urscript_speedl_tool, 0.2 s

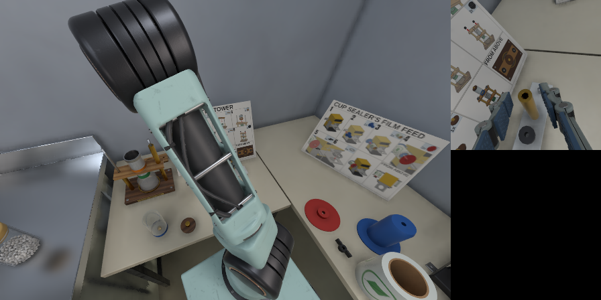R 32 567 482, 51 67 54, 73 -1 -69, 46. Base. Camera 669, 0 71 70, 100 0 0

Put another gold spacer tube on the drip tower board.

speedl(in_tool([0.000, 0.000, 0.000, 0.00, 0.00, 0.00]), a=5)
rq_move(239)
set_base([0.000, 0.000, 0.00])
